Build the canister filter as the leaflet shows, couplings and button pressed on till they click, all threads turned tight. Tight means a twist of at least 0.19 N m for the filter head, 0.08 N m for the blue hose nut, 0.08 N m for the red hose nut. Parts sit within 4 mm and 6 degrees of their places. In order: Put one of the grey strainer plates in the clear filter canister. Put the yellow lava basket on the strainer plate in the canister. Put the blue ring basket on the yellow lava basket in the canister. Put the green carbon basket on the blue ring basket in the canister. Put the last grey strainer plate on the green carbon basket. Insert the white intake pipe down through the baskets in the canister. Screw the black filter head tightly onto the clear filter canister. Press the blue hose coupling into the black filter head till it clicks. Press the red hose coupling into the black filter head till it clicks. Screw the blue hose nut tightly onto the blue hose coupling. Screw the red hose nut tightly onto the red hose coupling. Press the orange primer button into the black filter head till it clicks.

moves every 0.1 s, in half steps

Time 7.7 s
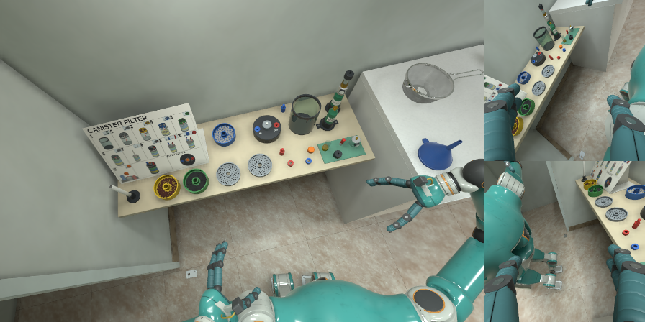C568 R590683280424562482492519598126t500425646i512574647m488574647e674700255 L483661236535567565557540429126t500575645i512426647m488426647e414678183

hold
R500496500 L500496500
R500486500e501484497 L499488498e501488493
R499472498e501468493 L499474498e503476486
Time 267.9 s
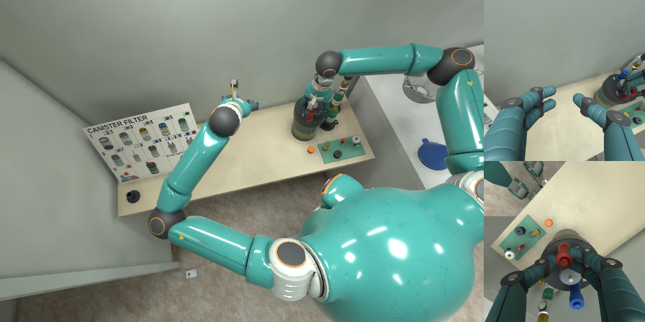C568 R550691371500600500416500554015t500482645i512514646m488514646e623628357 L486657361513567574599499484025t500522645i512480646m488480647e437652266

R503504501500606500500e499488498
R502506499498606501500
R503512501498606501500
R503516501500604500500e497494499
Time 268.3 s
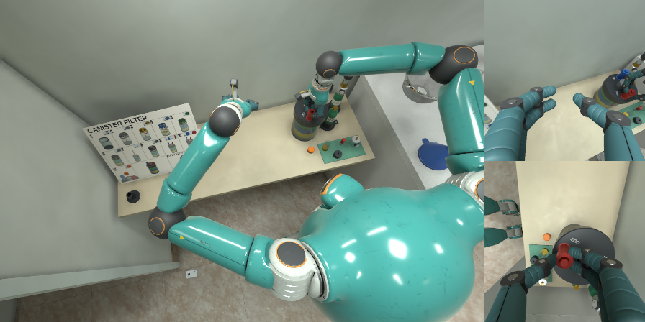C568 R550692371499600500479500598015t500482645i512513646m488514646e623626357 L486656361513567574599499484025t500522645i512480646m488480647e437652266

R503518501499592498500e496492500
R503518501497576499500e496498501
R503518501497568499500e498500501
R503516501499568498500
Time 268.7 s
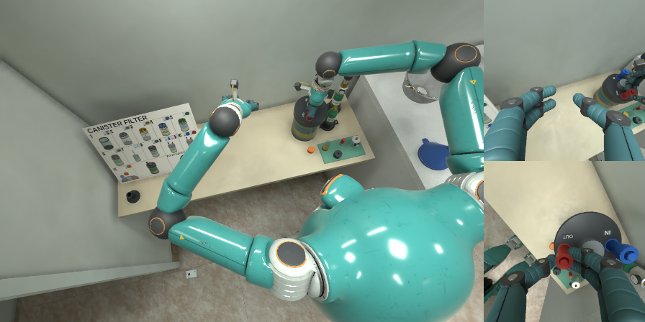C568 R550692371500600500538500592015t500481645i512513645m488514646e623623356 L486657361513567573599499484025t500522645i512480646m488480647e437652266

R503514501499568498500
R503516501498562501500
R503516501498540501500
hold
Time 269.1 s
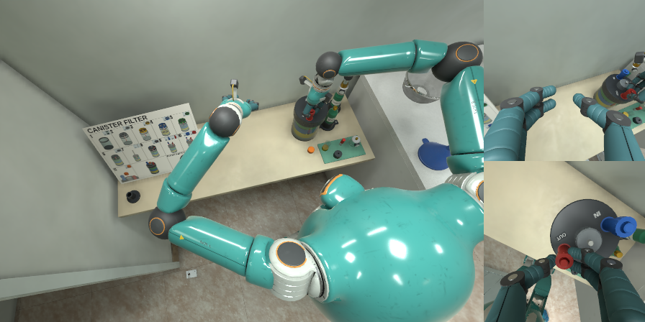C568 R550692371499600500572500569015t500481645i512513645m488514646e623623356 L486657361513567574599499484025t500522645i512480646m488480647e437652266

hold
hold
R503504501499500498500t500512495i500492497m500491497
R503496501t500499500i500499500m500499500
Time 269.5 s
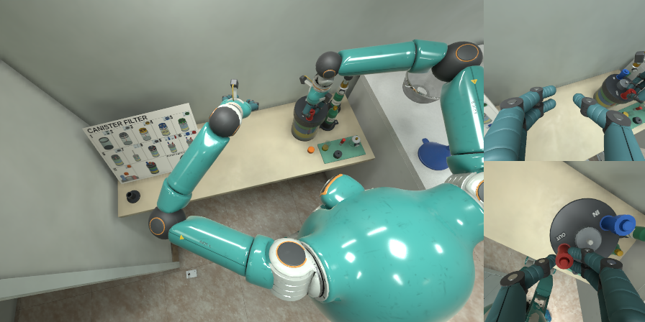C568 R550692371500600500573500568015t500481645i512513646m488514646e623623356 L486657361513567573599499484025t500522645i512480646m488480647e437652266

R502496499t500499500i500501500m500501500
Rt500498500i500503500m500503500
Rt500498500i500504500m500504500
Rt500496500i500507500m500507500
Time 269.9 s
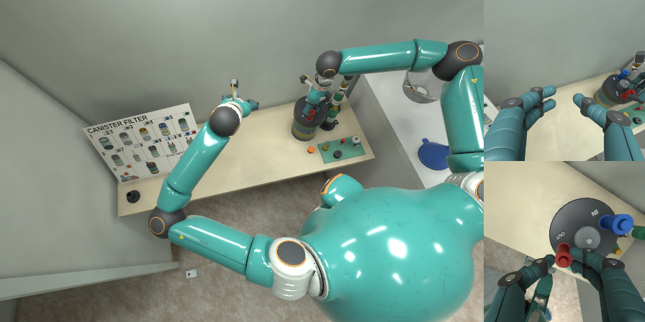C568 R551691371500600500573500568021t500478646i512516646m488516646e623622356 L486656361513566574599499484025t500522645i512480646m488480647e437652266

R500500500i500508500
Rt500499500i500506501
Ri500503501
Rm500501500
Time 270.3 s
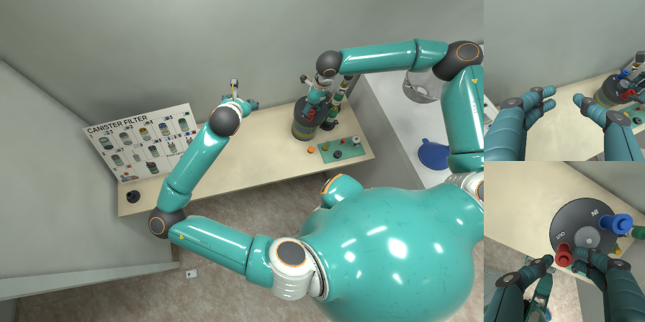C568 R551691371500600500573500568030t500475646i512523647m488522647e623622356 L486656361513566574599499484025t500522645i512480646m488480647e437652266

R500488500t500497500i500504500m500505500
R497468499
R490452487500478500500
R479448470501440502500e488474492
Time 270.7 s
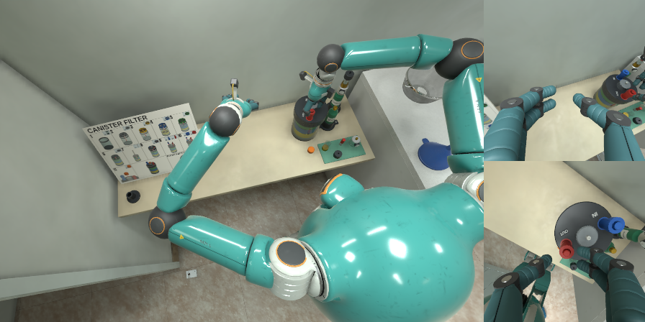C568 R549684369500600500564500577037t500472646i512527647m488527647e623620355 L486656361513566574599499484025t500522645i512480646m488480647e437652266

R478452451503412501500
R491464435503400501500
R508494434502396499500
R521534451502394499500e522520506
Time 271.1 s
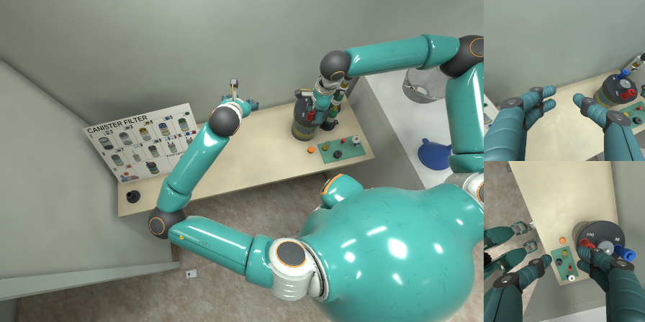C568 R549679356499600502495498600037t500472646i512527647m488527647e623617355 L486656361513566574599499484025t500522645i512480646m488480647e437652266

R524564469502394499500
R522578485503396501500
R517584493504396500500
R516584498504394499500e513548510
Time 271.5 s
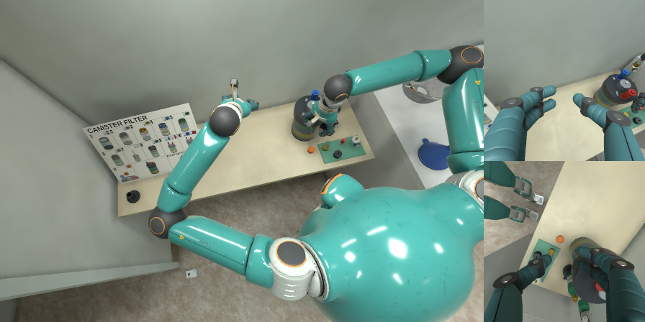C568 R553696353497600503426496567038t500472646i512527647m488527647e628627357 L486657361513567574599499484025t500522645i512480646m488480647e437652266

R514584498504394499500e509544507
R514586503506396500500e509548507
R512586504506396500500e509548505
R512584504506394498500e506546504
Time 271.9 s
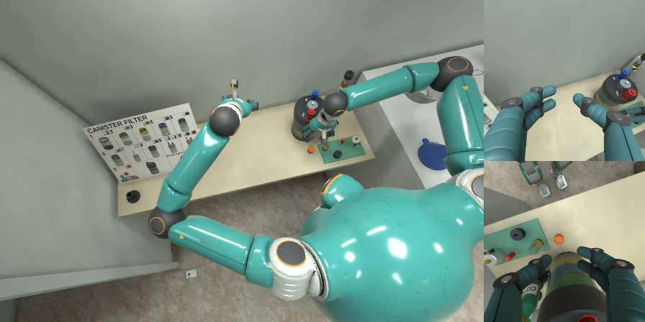C568 R556714354496600504400496494038t500472646i512527647m488527647e630637359 L486657361513567574599499484025t500522645i512480646m488480647e437652266

R512580504506398498500e504540500
R512578504506404498500
R509564505506420498500
R508550503506440498500
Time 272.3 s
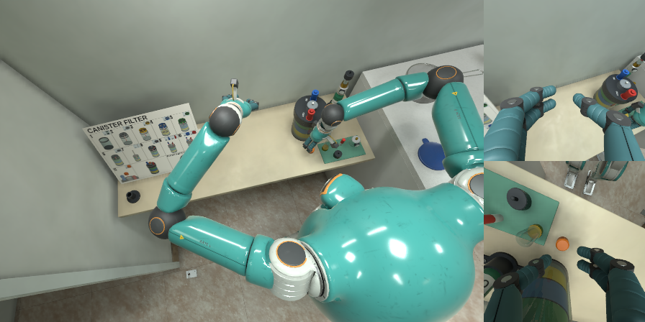C568 R558730355495600504424499435038t500472646i512527647m488527647e630645359 L486657361513567574599499484025t500522645i512480646m488480647e437651266

R504530500504462500500
hold
R502502499500496500500
hold
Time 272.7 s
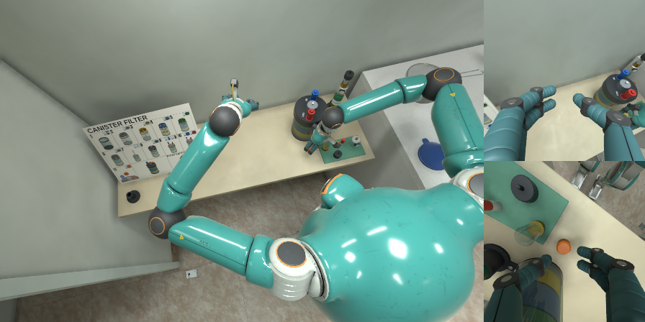C568 R559732355495600505433500426038t500472646i512527647m488527647e631647359 L486656361513567574599499484025t500522645i512480646m488480647e437652266

hold
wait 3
R501518502
R501536502
R500540500
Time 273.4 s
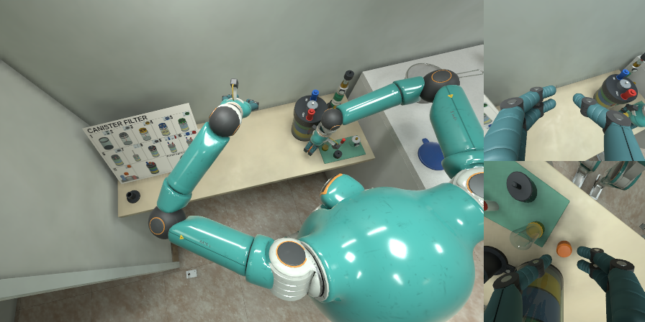C568 R559736355495600505433500426038t500472646i512527647m488527647e630650359 L486657361513567574599499484025t500522645i512480646m488480647e437652266

R498532501
R498526501
R500520500
R502512499
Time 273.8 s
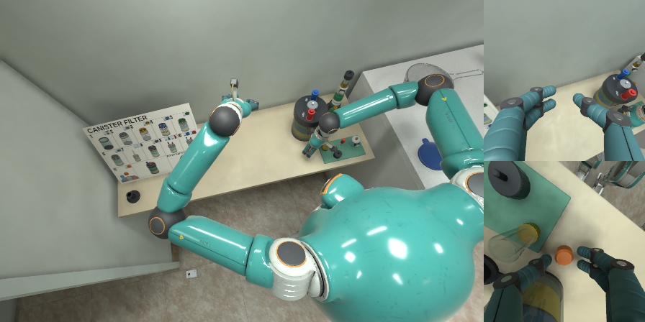C568 R559742355495600505433500426038t500472646i512527647m488527647e629653358 L486657361513567574599499484025t500522645i512480646m488480647e437652266

hold
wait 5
Rt500506500i500495500m500495500
R500502500
Rt500506500i500495500m500495500
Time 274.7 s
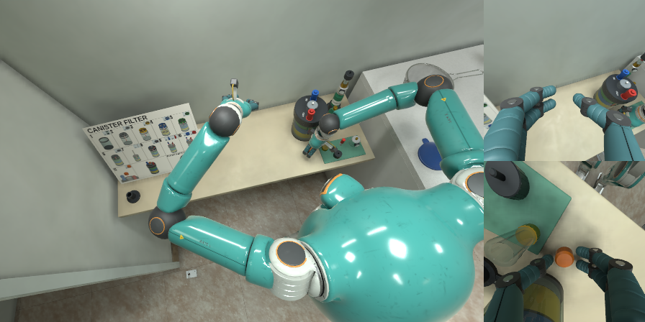C568 R559743355495600505432500426031t500476646i512524647m488524647e629654358 L486657361513567574599499484025t500522645i512480646m488480647e437652266

Rt500506500i500495500m500495500
Rt500506500i500495500m500495500
Rt500503500i500495500m500498500
Rt500502499i500499499
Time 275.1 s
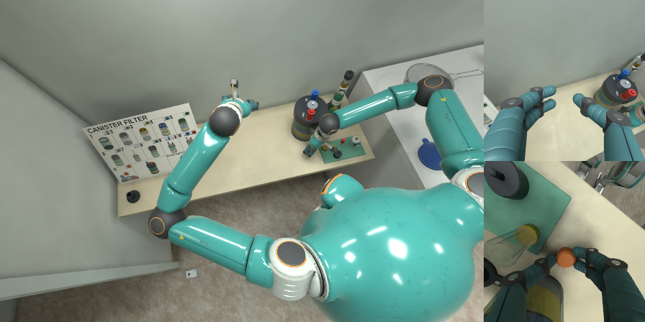C568 R559743355495600505432500426023t500480646i512520647m488521647e629654358 L486657361513567574599499484025t500522645i512480646m488480647e437652266

Rt500517493i500489496m500487496
Rt500531483i500478490m500476490
Rt500539475i500469485m500467484
R500496500
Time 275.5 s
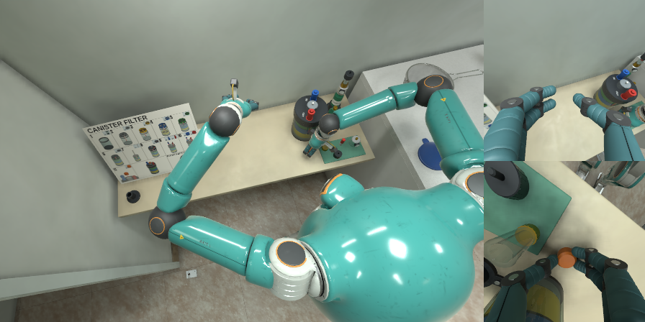C568 R559743355495600505433500426019t500484644i512519646m488521647e629654358 L486657361513567574599499484025t500522645i512480646m488480647e437652266

R500478500t500536477m500466483
R500456500500504500500t500531482i500474488m500470486e503468503
R500434500500510500500t500526487i500478491m500474489e506454504
R498416501500516500500e509448501
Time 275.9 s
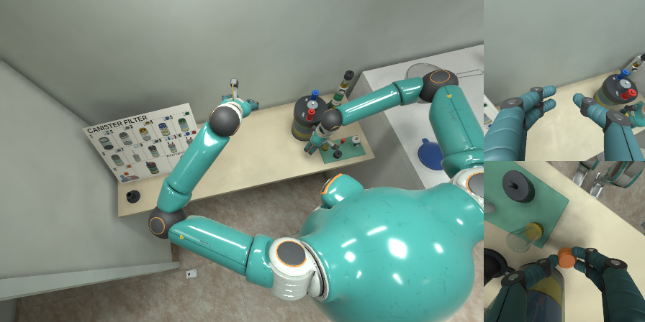C568 R559734355495600505430500429019t500484644i512519646m488521647e630648359 L486657361513567574599499484025t500522645i512480646m488480647e437652266

R500404500499520498500t500526487e510444498
R500398500499520498500e509440496
R500400500498520501500t500528485i500477490m500473488e509442496
R499398503500522500500i500477491
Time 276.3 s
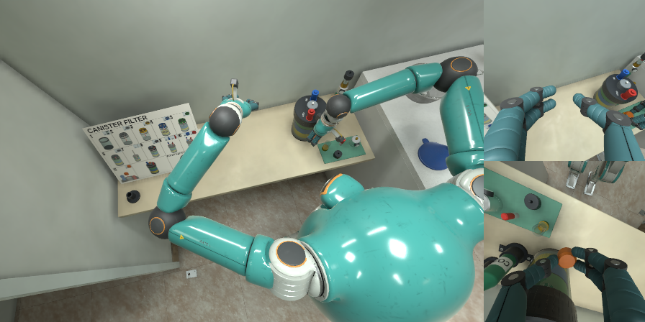C568 R559713355495600506420500440019t500483644i512518646m488521647e633635358 L486657361513567573599499484025t500522645i512480646m488480647e437652266

R498398505499522498500t500526487i500479491m500475489
R498398512500522500500
R494404524500520500500
R492412540500520500500
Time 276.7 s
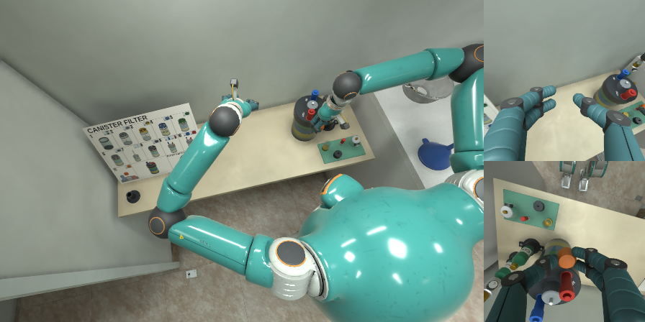C568 R558691358496600507411500454019t500483644i512519646m488521647e634624356 L486656361513567574599499484025t500522645i512480646m488480647e437652266

R487440564500522500500e483472494
R483470587500522500500e473490498
R481490592500520500500e467504503
R484500584500516500500t500528486i500477491m500473488
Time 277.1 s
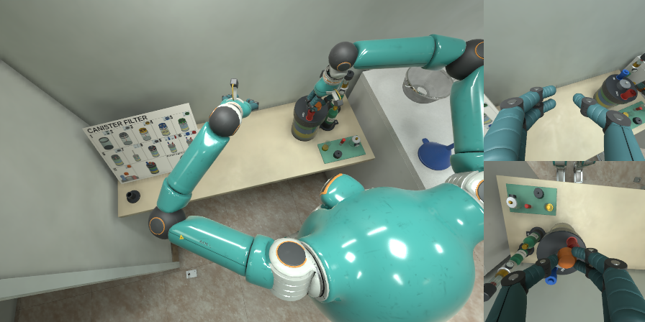C568 R555682374497600507405500468019t500483644i512519646m488521647e629621356 L486656361513566574599499484025t500522645i512480646m488480647e437651266

R488504565502512499500t500531483i500474489m500470486
R491500547502510499500t500534480i500471487m500467484
R494498524t500530483i500476489m500471486
Rt500526487i500479492m500475489
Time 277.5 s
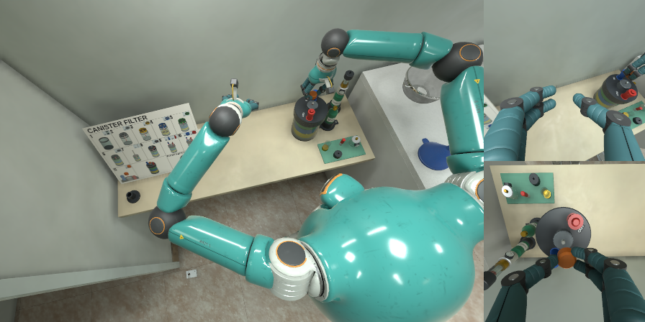C568 R553682385499600506403500475019t500483645i512518646m488521647e624623356 L486657361513567574599499484025t500522645i512480646m488480647e437652266

R500500500503500501500
hold
hold
hold
hold
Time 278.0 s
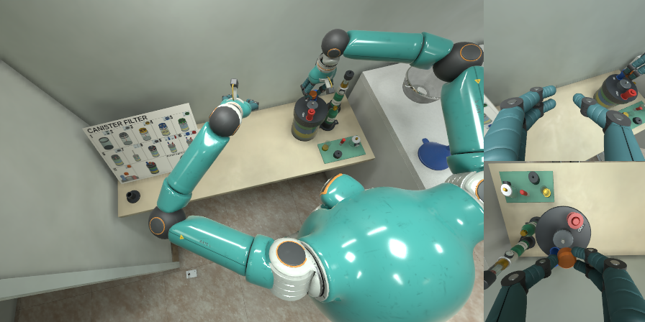C568 R553682385498600508403500475019t500483645i512518646m488521647e624623356 L486657361513567574599499484025t500522645i512480646m488480647e437652266

R506514489500500504500
R513528480497500508500
R514530486
R507524495500500504500
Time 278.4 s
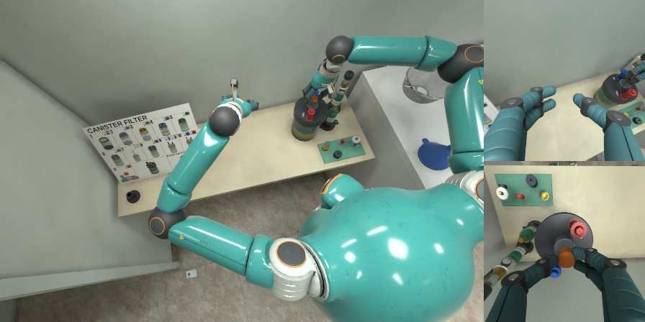C568 R555687382495600506403496475019t500483645i512518646m488521647e629626357 L486657361513567574599499484025t500522645i512480646m488480647e437652266

R500518500499500503500
R500516500
R500516500
R500518500
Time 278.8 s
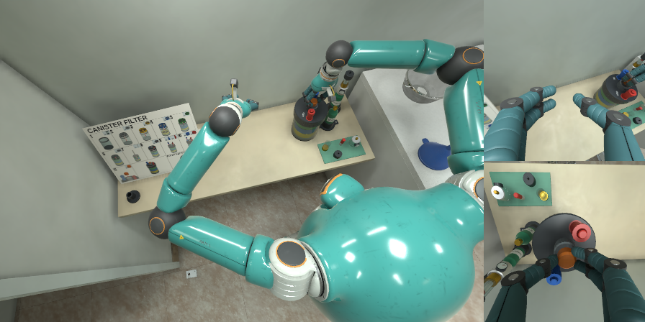C568 R555690382494600506403495475019t500483645i512518646m488521647e630628357 L486657361513567574599499484025t500522645i512480646m488480647e437652266

R499520498
R501524497
R503532497t500529484i500476489m500472486e501508502
R504540499t500534479i500473487m500471487
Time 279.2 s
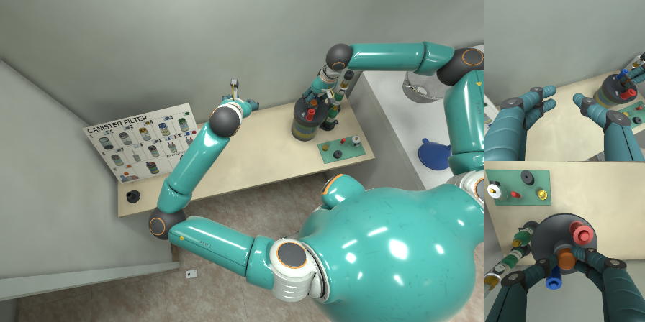C568 R555692382493599507403494475019t500483644i512517645m488521646e630628357 L486656361513567574599499484025t500522645i512480646m488480647e437651266

R504538499t500537476i500471486m500468485
Rm500469487
hold
R504528499
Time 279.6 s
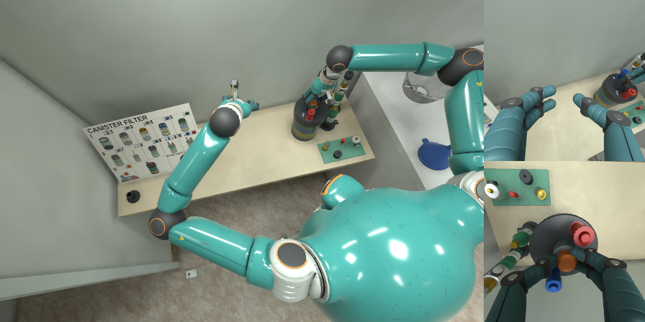C568 R555693381492599507403494476018t500483644i512517645m488520645e630629357 L486657361513567573599499484025t500522645i512480646m488480647e437652266

R502520499
R502508499
R500498500
R498488501
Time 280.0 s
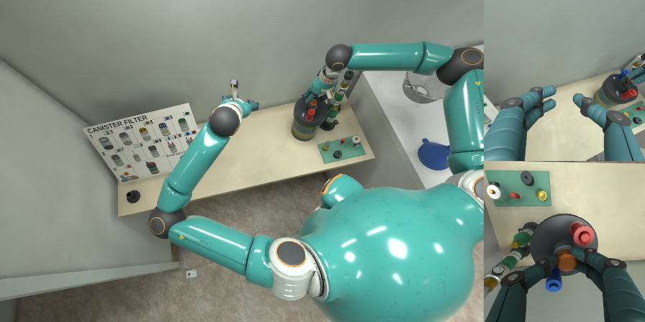C568 R555693382493600506403495476018t500483644i512517645m488521646e630629357 L486657361513567573599499484025t500522645i512480646m488480647e437652266

R498488501
R498490501
Rt500536477m500468485
hold
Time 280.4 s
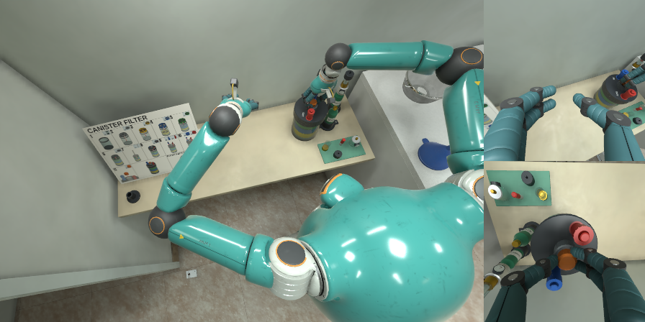C568 R554692382493600506403495475018t500484644i512517645m488521646e630628357 L486656361513566574599499484025t500522645i512480646m488480647e437651266

hold
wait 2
R500498500t500520491i500485494m500482494
R500502500t500501500i500499500m500499500
Rt500499500i500501500m500501500
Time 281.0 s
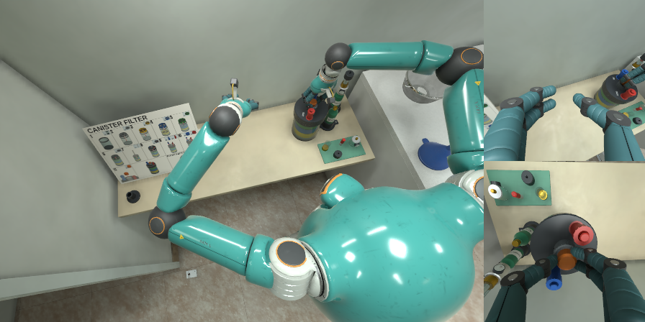C568 R554692382493600506403495475020t500482645i512517646m488521646e630628357 L486656361513566574599499484025t500522645i512480646m488480647e437651266

Rt500498500i500503500m500503500
Rt500498499i500504500m500504500
hold
R500504500t500500499m500501500
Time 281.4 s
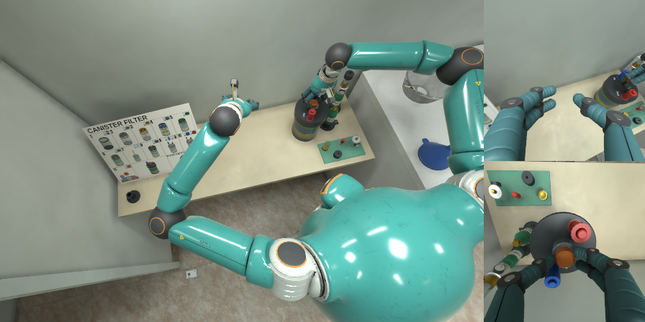C568 R554692382493600506403495475028t500478645i512521646m488525647e629628357 L486656361513567574599499484025t500522645i512480646m488480647e437651266

Rm500499500
Rt500501499
hold
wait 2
R500482500
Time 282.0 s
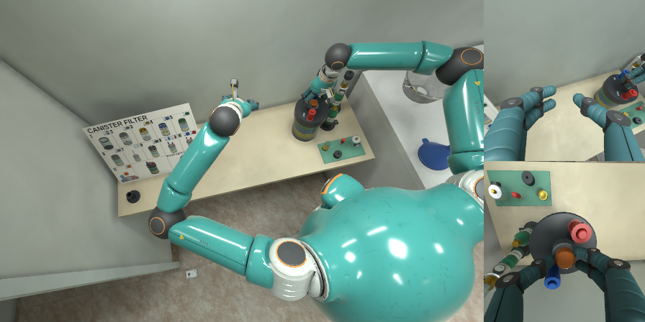C568 R555692382494600506403495475028t500478644i512522646m488524646e629628357 L486657361513567574599499484025t500522645i512480646m488480647e437652266

R501464497503498501500t500501500
R509450485508494503500
R519448473513488506500t500498501i500502500
R527450461521482509500t500497501m500501500e562462482
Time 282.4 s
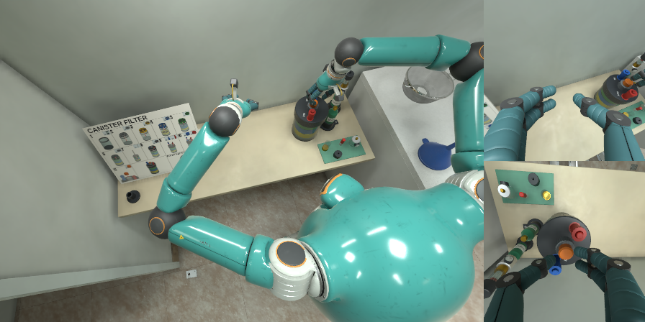C568 R557681378490599513405494469028t500478644i512523646m488524646e634623356 L486656361513567574599499484025t500522645i512480646m488480647e437652266

R534456450526478511500t500496501i500502500
R537464442530478511500t500497501
R539472441530478510500i500501500
R538486444526480507500
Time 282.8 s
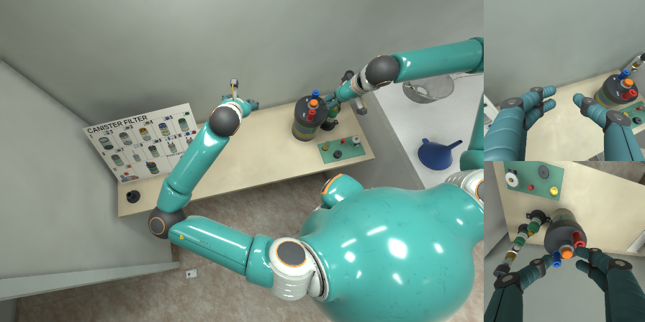C568 R565674366478592532412496452033t500474645i512524646m488525647e650617350 L486656361513566574599499484025t500522645i512480646m488480647e437652266

R534494450524482506500
R527500459519486503500
R519502471512490504500
R509500485
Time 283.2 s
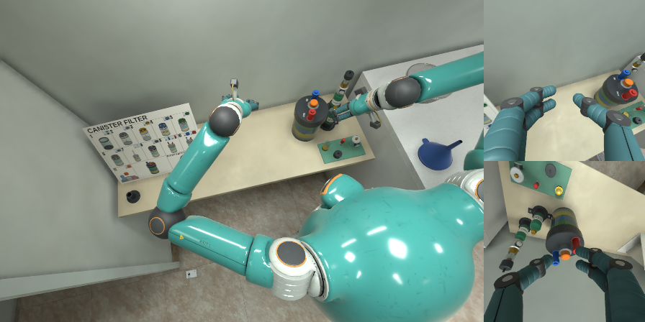C568 R570674359472587541417499444033t500474645i512525646m488525647e659616346 L486657361513567574599499484025t500522645i512480646m488480647e437652266

R503500497502498499500
hold
hold
hold
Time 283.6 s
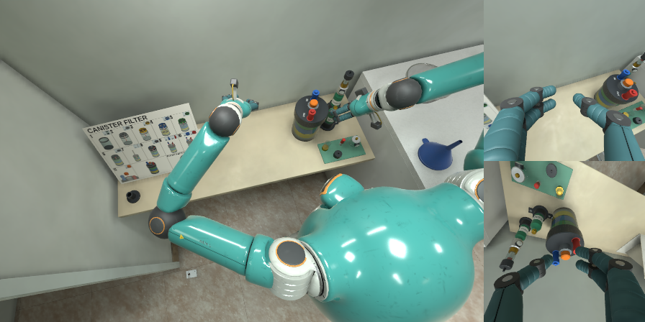C568 R570674359472587541417500444033t500474645i512525646m488525647e660616346 L486657361513567574599499484025t500522645i512480646m488480647e437652266

hold
hold
hold
hold
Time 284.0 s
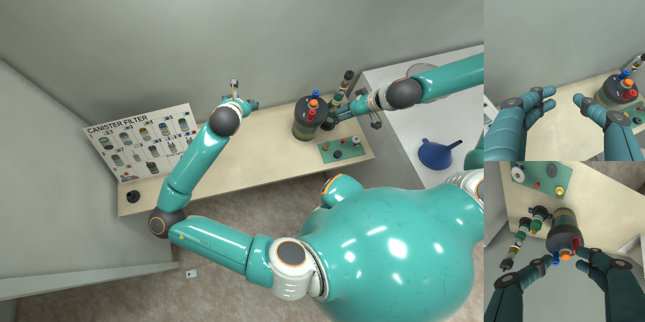C568 R570674359472587541417500444033t500474645i512525646m488525647e660616346 L486657361513567574599499484025t500522645i512480646m488480647e437652266

hold
hold
hold
hold
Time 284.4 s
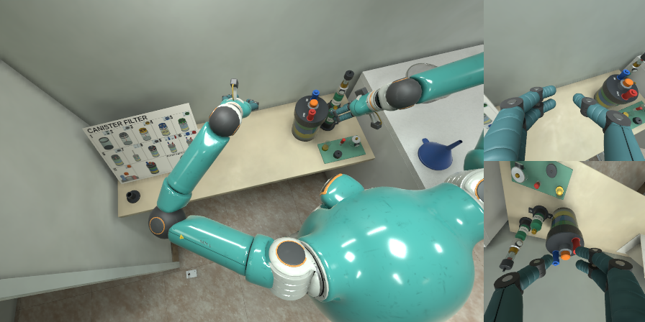C568 R570674359472587541417500444033t500474645i512525646m488525647e660616346 L486657361513567574599499484025t500522645i512480646m488480647e437652266

done
